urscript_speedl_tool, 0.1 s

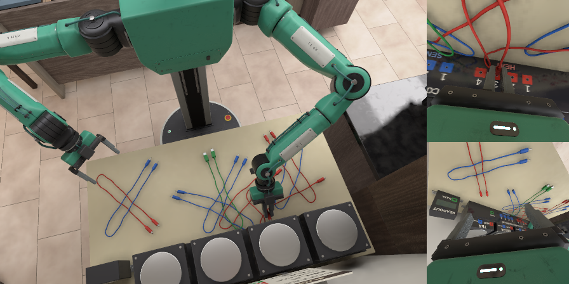R -397 840 291, 43 87 -25, 51 0 86, 110. L 162 1048 165, 14 77 -63, 98 0 22, 11. Base. Camera 1098, -4 91 40, 100 4 0

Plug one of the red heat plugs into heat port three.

speedl(in_tool([0.000, 0.000, 0.000, 0.00, 0.00, 0.00]), a=5) # right
rq_move(0) # right
speedl(in_tool([-0.028, -0.003, 0.017, 0.00, 0.00, 0.00]), a=5) # left
rq_move(255) # left
set_base([0.000, 0.000, 0.00])
